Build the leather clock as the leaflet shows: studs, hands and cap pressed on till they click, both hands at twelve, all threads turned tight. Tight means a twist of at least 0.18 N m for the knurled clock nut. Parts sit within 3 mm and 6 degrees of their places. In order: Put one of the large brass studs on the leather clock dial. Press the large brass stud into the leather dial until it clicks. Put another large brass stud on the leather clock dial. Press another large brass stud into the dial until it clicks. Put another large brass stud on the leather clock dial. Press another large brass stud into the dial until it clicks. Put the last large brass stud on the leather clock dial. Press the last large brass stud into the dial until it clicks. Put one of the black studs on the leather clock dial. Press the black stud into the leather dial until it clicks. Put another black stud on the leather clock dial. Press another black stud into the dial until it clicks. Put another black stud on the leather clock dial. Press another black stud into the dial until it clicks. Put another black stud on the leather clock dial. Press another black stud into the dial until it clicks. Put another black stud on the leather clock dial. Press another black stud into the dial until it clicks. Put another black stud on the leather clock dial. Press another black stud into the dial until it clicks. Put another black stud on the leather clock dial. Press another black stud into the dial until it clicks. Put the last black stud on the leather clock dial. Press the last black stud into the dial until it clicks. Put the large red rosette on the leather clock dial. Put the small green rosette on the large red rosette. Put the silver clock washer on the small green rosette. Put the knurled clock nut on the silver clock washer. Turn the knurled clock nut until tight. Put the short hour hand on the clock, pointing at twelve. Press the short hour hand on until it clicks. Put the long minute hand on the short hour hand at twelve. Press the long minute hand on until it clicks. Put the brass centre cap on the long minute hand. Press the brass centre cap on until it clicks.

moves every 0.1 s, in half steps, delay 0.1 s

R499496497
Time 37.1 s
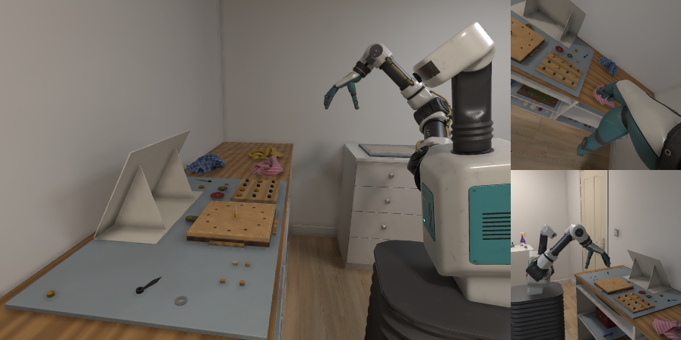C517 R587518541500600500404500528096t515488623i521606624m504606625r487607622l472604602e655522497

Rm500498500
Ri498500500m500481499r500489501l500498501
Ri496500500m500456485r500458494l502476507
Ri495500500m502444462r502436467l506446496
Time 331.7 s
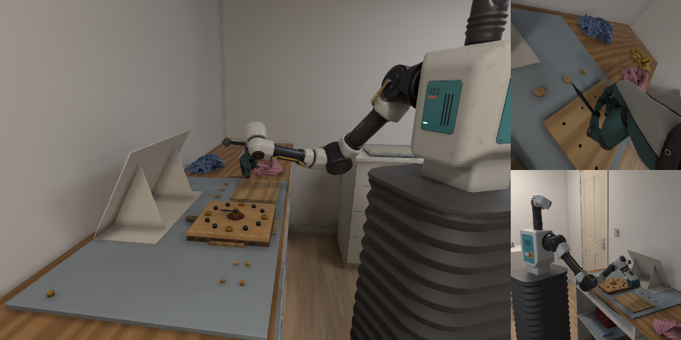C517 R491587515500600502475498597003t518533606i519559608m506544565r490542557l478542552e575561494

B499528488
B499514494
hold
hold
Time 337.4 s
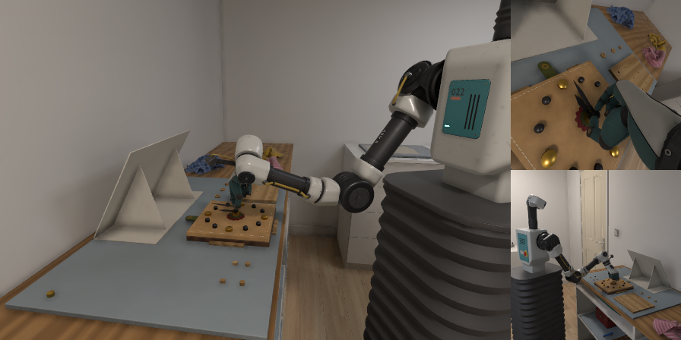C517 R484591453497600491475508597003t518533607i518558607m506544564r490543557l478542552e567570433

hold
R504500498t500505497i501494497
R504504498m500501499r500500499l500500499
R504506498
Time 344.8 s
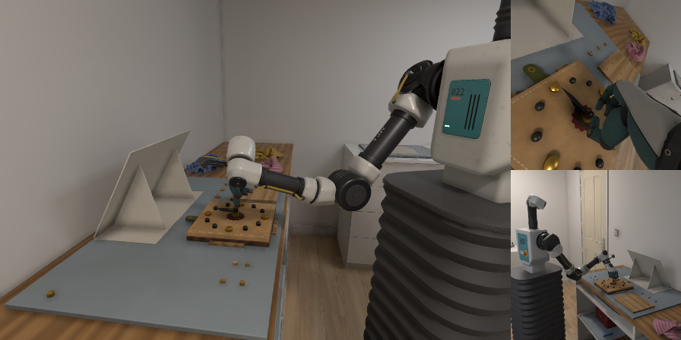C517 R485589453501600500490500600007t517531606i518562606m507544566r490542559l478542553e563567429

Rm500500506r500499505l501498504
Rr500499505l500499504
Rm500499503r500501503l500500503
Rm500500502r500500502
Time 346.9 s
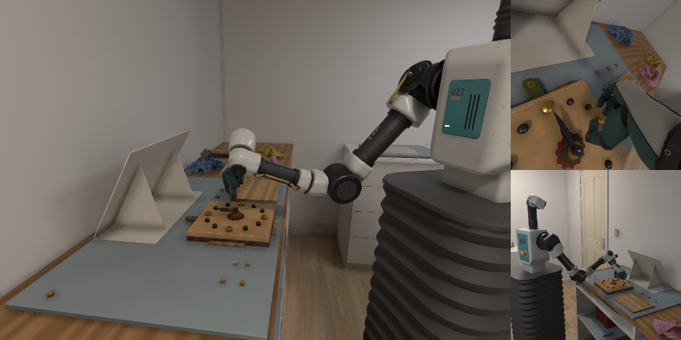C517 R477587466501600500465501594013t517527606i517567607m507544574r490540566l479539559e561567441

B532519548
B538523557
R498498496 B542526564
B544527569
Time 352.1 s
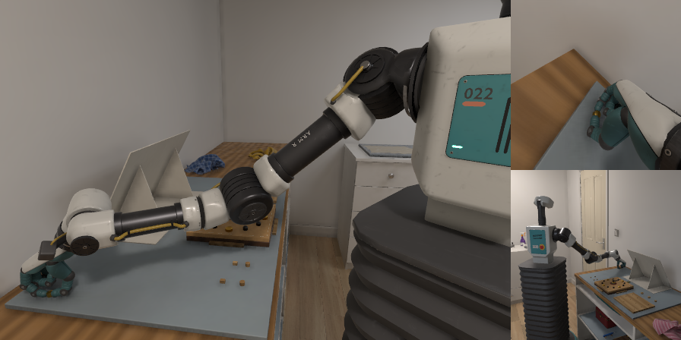C517 R391607372499600500400499499002t518534606i519558607m507544572r490540563l479539557e496555387

Rm500500497l500500498
Ri501495498m500500497r500500497l500500498
Rm500500497l500500498
R504496501m500500497r500501497l500501498
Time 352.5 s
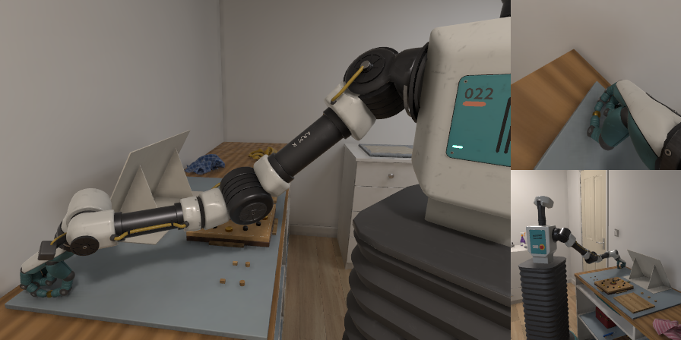C517 R391607372499600500400499499002t517534606i518558608m507544568r490540560l479540554e496555387

R504492501
R504488501m500500497l500501498
R507476500t500502499i500497498m500501498r500501499l500501499
R514456500500502500500t500501499i500498499m499500500r499502500l500501500
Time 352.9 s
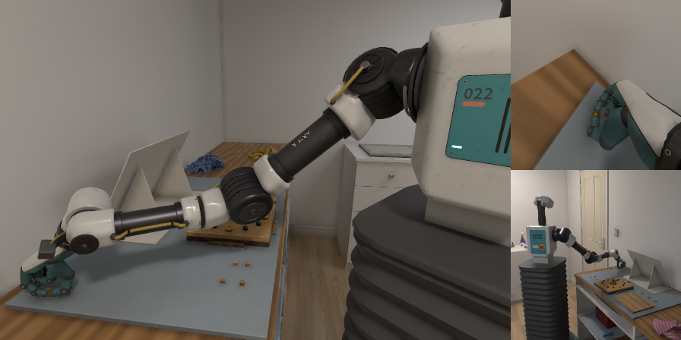C517 R391606372499600500400499499002t517534606i519558608m507544564r490541557l478541552e496555388

R534442499500506500500m500500502r499501502l500500502
R563438497500512500500m500499503
R587442496500518500500l501499502
R607440495500522500500
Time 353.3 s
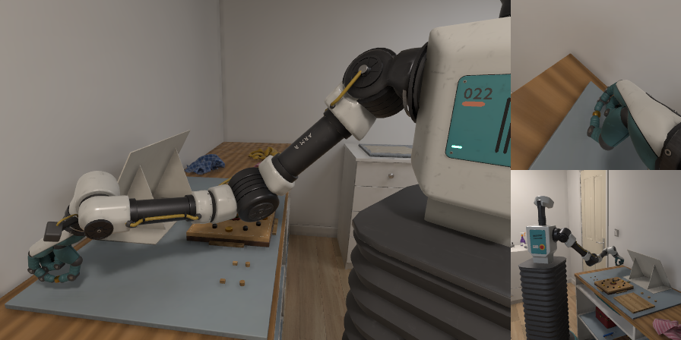C517 R399596372499600501400499504002t517534606i518558608m507544566r490542559l478541553e499557395

R622442496500524500500i501496498
R630458494498526499500t500502499m500501499r500500499l500500499
R629478496499526497500t501503499i501495498
R612492496499524497500m500501498r500501498l500501498
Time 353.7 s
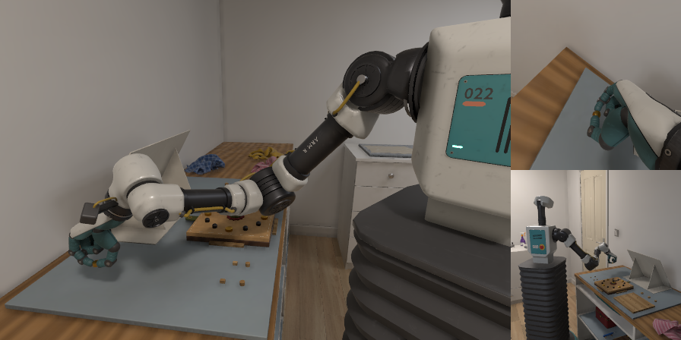C517 R419588371498600501402498519002t517534606i519558608m507544567r490542559l479541554e510561410

R588496495501518498500m500500498r500501498
R561498496501512498500t500504498m500500498r500501498l500501498
R541498496501508498500m500500498
R521498497
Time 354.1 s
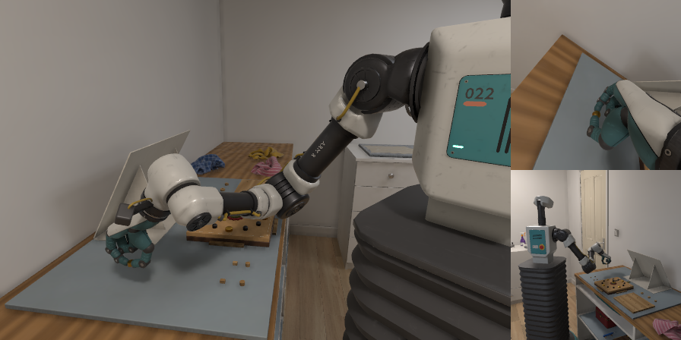C517 R438587370498600501405498532002t518534606i519558608m507545564r490543557l478542552e519565414

Rt500502499i500497498l501500500
Rt500501500m500500502r500500501l501499502
Rm500499503r500499502
Rm500499504r500499503l501499503
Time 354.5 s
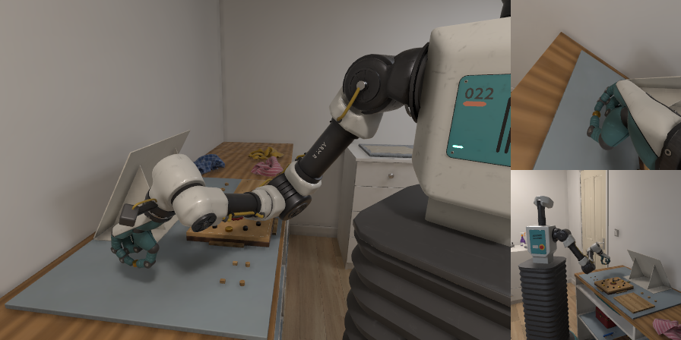C517 R440587370499600501406498533002t518534606i518558608m507545563r490543557l478542552e520565413

hold
hold
R501498496
hold
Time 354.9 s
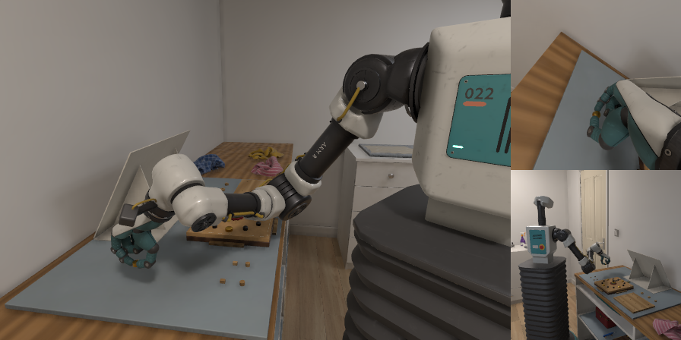C517 R440587370499600501406499533002t518533607i518558608m507544567r490542560l479540554e520565413

hold
hold
B500500499
B498500491
B495499478
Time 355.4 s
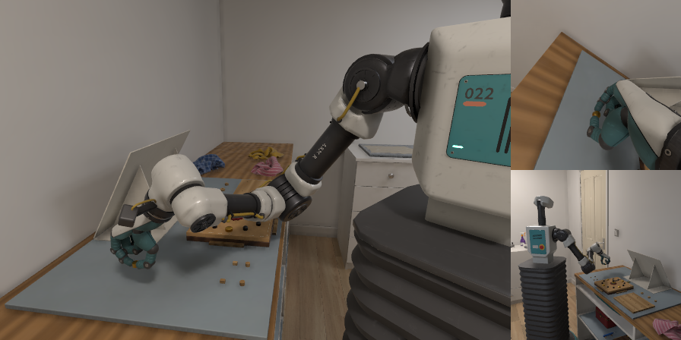C517 R440587370499600501406499533002t518533607i518558608m507544567r490542560l479540554e520566413

B491498463
B488497450
B485497440
B483497432
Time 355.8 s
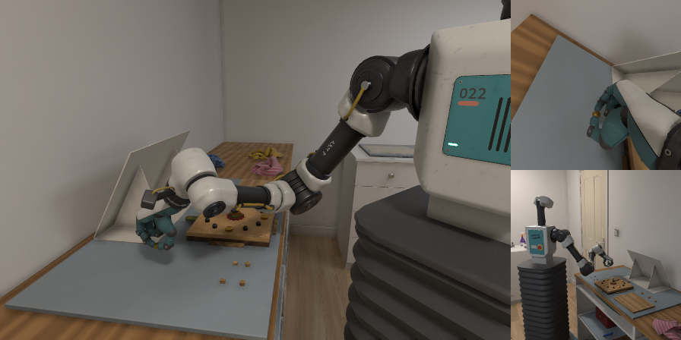C517 R446587392499600501410499544002t518533607i518558608m507544567r490542560l479540554e529566422

B482497427
B482497426
B483497428
B484498433
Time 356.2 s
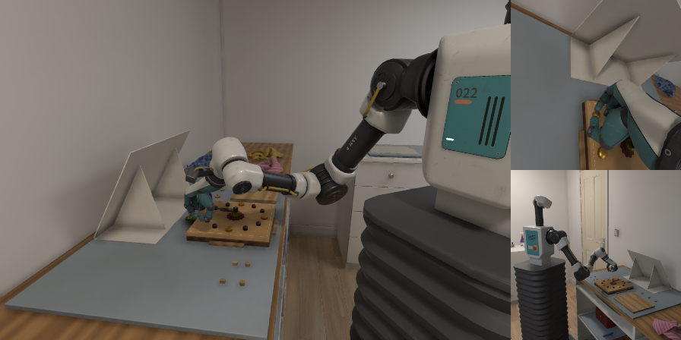C517 R464587427500600501422499562002t518533607i518558608m507544567r490542560l479540554e551566438

B486498442
B489498453
B492498466
B495499481
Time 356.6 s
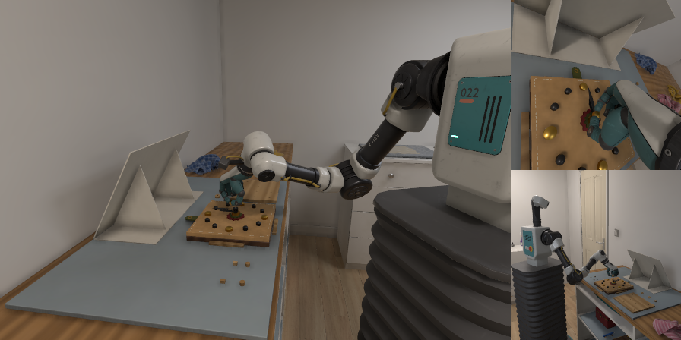C517 R482587450499600501433499574002t518533607i518558608m507544567r490542560l479540554e572566448

hold
hold
hold
hold
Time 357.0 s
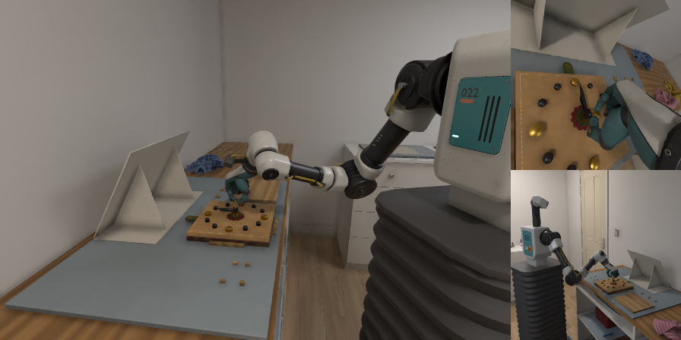C517 R485587453500600502434499576002t518533607i518558608m507544567r490542560l479540554e576566450

hold
hold
R501498496
R499502494
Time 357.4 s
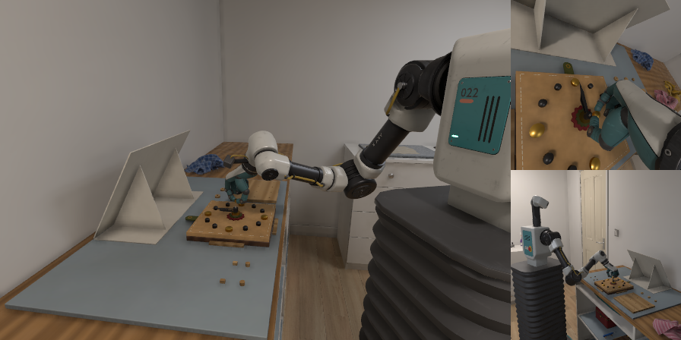C517 R485587453500600502434499576002t518533607i518558608m507544567r490542560l479540554e576566450

R497506493t500502498i501498499m500500501r500500501
R498508496
hold
R501500498
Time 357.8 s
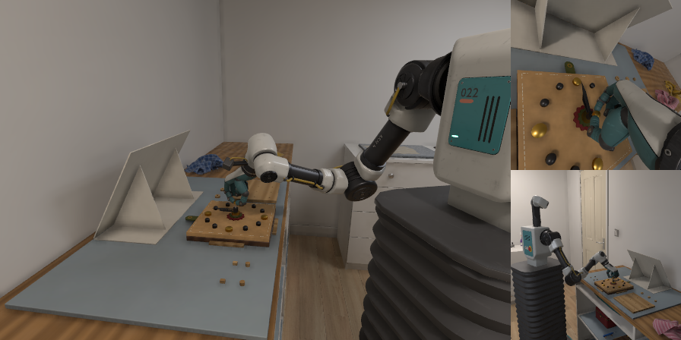C517 R484589452500600502435499576002t518534606i519558608m507544568r490542561l479540555e576567448

hold
hold
hold
R498502499503500502500
R497506501508500503500
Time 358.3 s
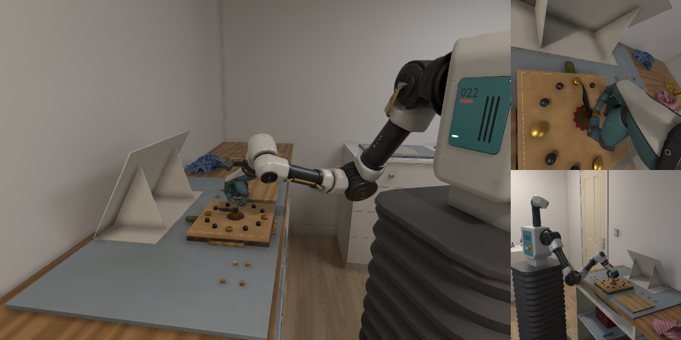C517 R484589453500600502434499576002t518534606i519558608m507544568r490542561l479540555e576567448

R499510502508500503500
R500508500505500503500
R500508500503500502500
R500506500
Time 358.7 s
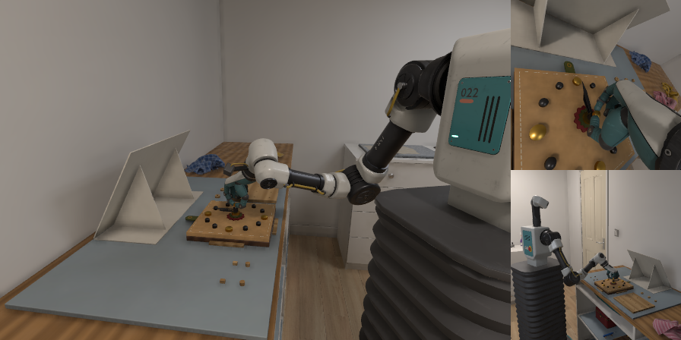C517 R484591453498600506435494575002t518534606i519558608m507544568r490542561l479540555e577569445

R499504497
hold
hold
hold
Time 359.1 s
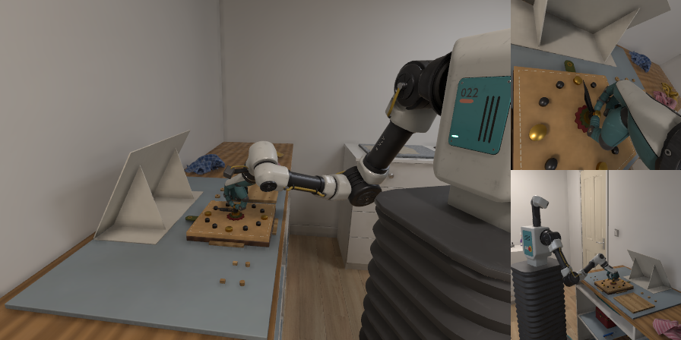C517 R484592453497600506435494575002t517534606i519558608m507544568r490542561l479540555e577570444

Rt500501500i500498499
Rt501500500i500499500
Rt500498500i500502500
Rt500495501i500504500
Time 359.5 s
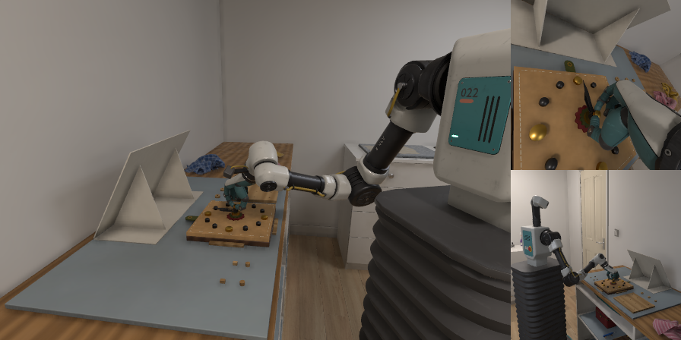C517 R484592453497600506435494575002t518534606i519559608m507544568r490542561l479540555e577570444

Rt499492501i499508499m500500502r500500501l500500501
Rt500495501i499507500m500500504r500499503l500499502
Rt500498500m500500505r500498503l500499504
Ri499501500r500499503l500499503
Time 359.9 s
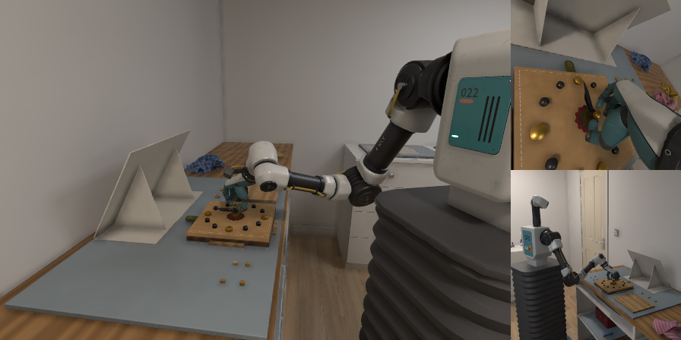C517 R484592453497600506434494575012t517527607i518566607m507544570r490541562l479540556e577570444

Rm500500502r500500502
Rm500500501r500500502l500500501
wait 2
R502490497m500500501l501500501
R507476493497500498500
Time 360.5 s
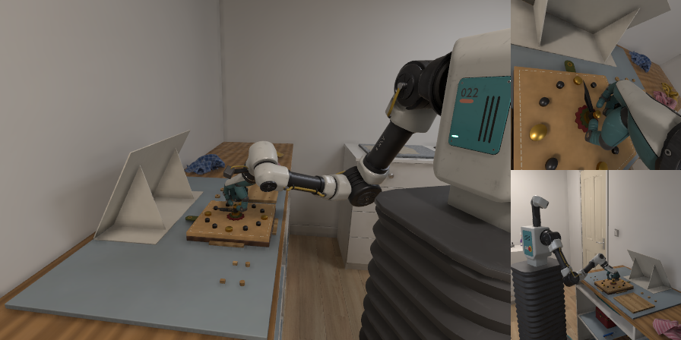C517 R484592453497600506435494575013t517527607i517567608m507543574r490540566l478539559e577570444

R513472487493500496500
R520484477490500493500
R520502477492500494500
R513516485
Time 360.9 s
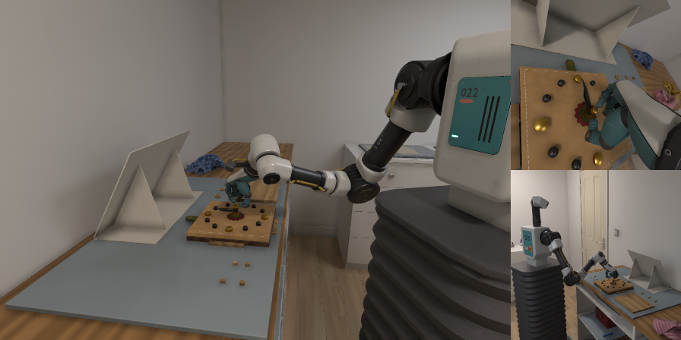C517 R486589450500600502434499576013t517527607i517567608m507543574r490540566l479539560e577568446

R507524493
R505530496498500499500
R504532498
Ri499502504
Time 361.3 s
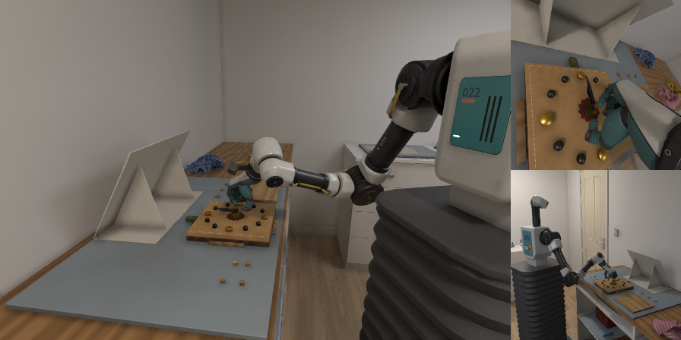C517 R487591449499600501434498575012t517527607i518565604m507543574r490540566l479539560e579569445

R504526498i499503506
Ri499504507
Ri499504508
Ri498505509
R504518498i498506509
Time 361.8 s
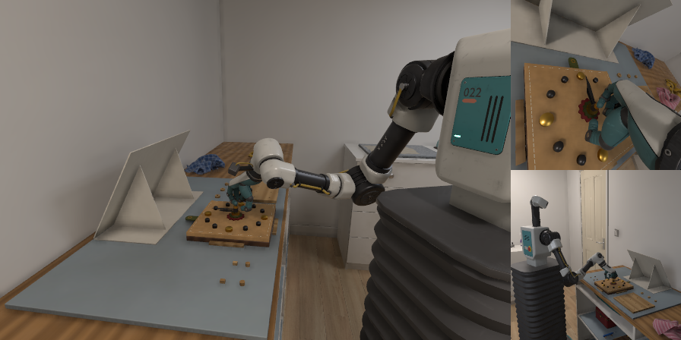C517 R487591449498600502434497575011t517527607i518565604m507543574r490540566l479539560e579569445

R504510498
R503498499i498507508
R501488503
R493480510i498507505
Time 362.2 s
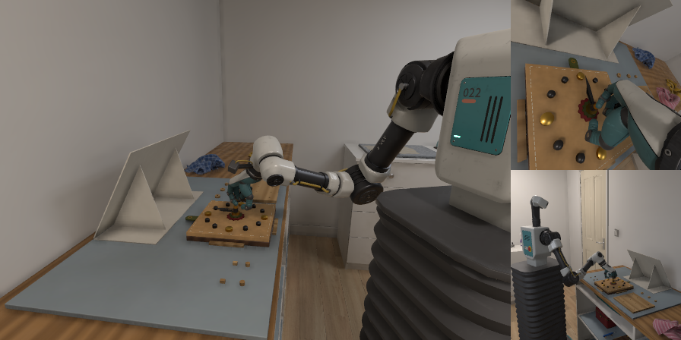C517 R487589449500600501434499575012t517527607i517565610m507543574r490540566l479539560e579569446

R487478515
R480482518i500503499
R482488516i501497495
R487492508i502495495
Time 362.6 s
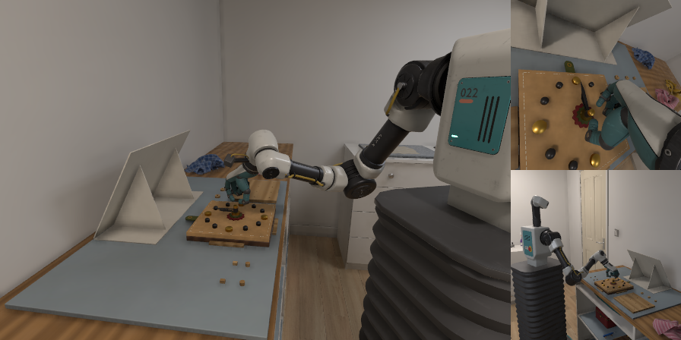C517 R485587452501600500434501576015t517527607i516572613m507543574r490540566l479539560e576566450

Ri501496496
hold
hold
R498472499t500499500i500501500
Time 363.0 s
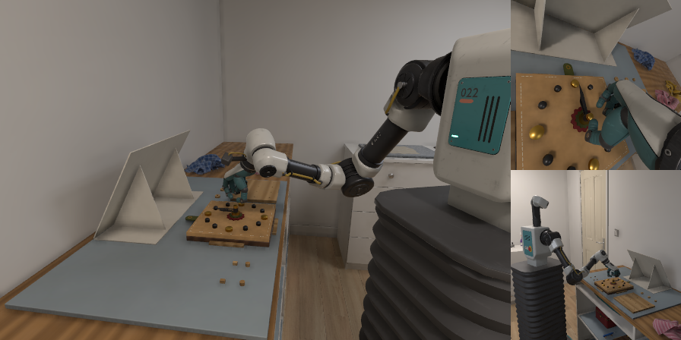C517 R484586453501600500434501576013t517527607i517567608m507543574r490540566l479539560e574565451

R496444499t499493500i499507500
R480422501t499490500i499509500
R464418502t499494500i499505500
R446424505t498490506i498512509
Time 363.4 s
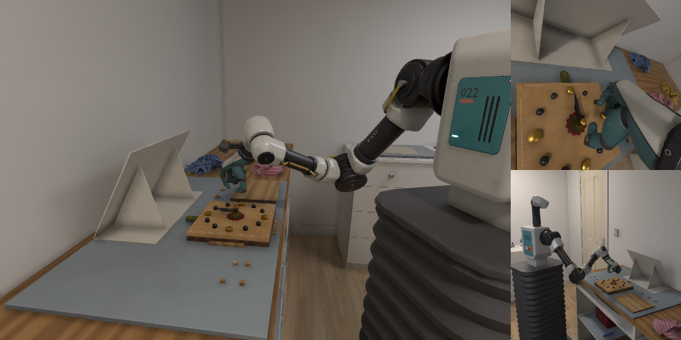C517 R481576454501600500434500575024t517520607i516574608m507543574r490540566l479539560e570562453

R435434507t499494506i499508509
R433442505t499490511i499513513
R441448506t500492509i500509508
R456460504t500485511i500515508
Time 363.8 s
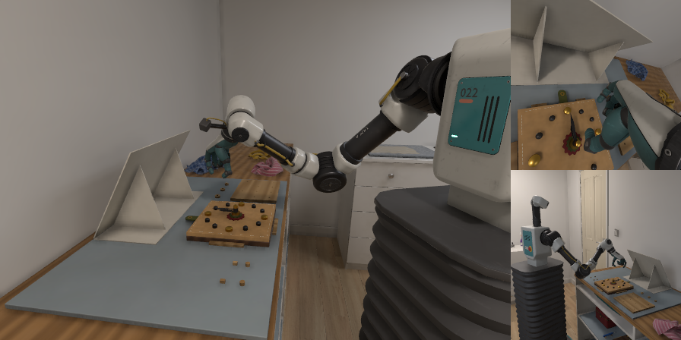C517 R469563455501600500434501575039t515511616i515587620m507543574r490540566l479539560e554559446

R472472503t503480506i501514503
R487482501t502484502i501512499
Rt499490499
hold
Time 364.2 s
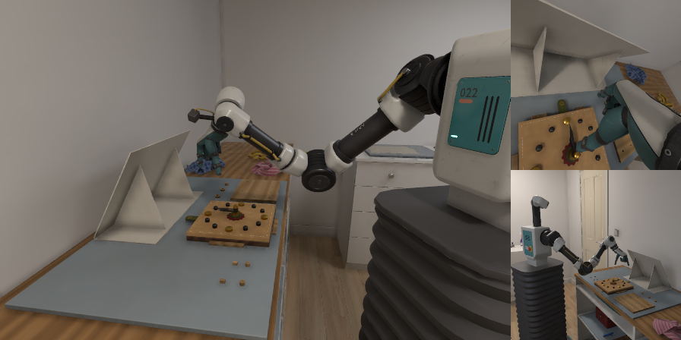C517 R463559456501600500434501576066t517492624i515602625m507543574r490540566l479539560e545557441

hold
hold
hold
hold
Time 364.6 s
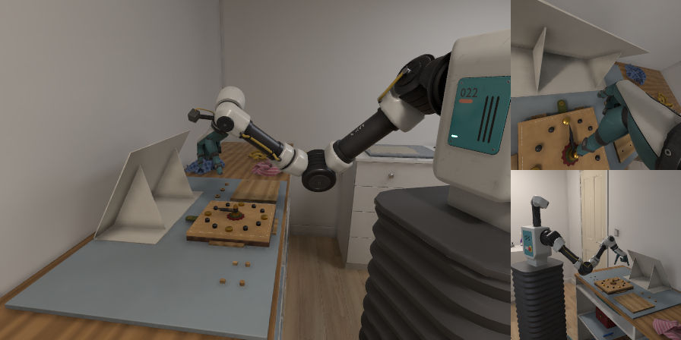C517 R464559456501600500434501576069t515488623i516601625m507543574r490540566l479539560e545557441

hold
hold
hold
hold
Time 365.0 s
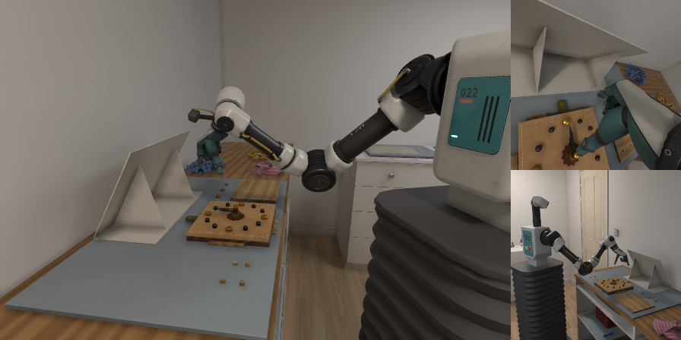C517 R464559456501600500434501576069t515488623i516601625m507543574r490540566l479539560e545557441

done
